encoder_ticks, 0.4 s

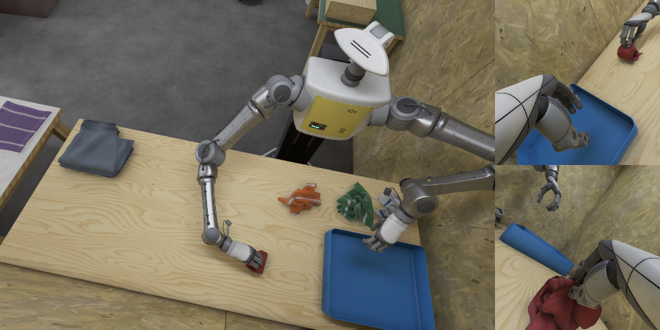R joints 37 45 -37 70 142 -54 -92, 680 -175 80, 21 68 -70, 19 67 71, 5, tips 16 35 134, 26 55 136, 6 57 139, -11 53 132. L joints 84 85 -99 144 41 -50 75, 521 222 253, 0 0 -100, -92 39 0, 43, tips 14 -21 134, 25 -80 135, 6 -81 135, -11 -81 131. Torso joints 771. Base. Camera 754 -292 1150, -43 -1 -90, -19 98 8
2472,2555,1630,2844,3661,1436,1004,5,16,35,134,26,55,136,6,57,139,-11,53,132,3005,3010,920,3681,2517,1481,2902,43,14,-21,134,25,-80,135,6,-81,135,-11,-81,131,771,0,0,2048

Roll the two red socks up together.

2407,2512,1740,2808,3631,1378,979,0,23,82,109,17,27,121,5,38,127,-11,51,132,3006,3010,920,3681,2518,1480,2902,43,14,-21,134,25,-80,135,6,-80,135,-11,-81,131,771,0,0,2048
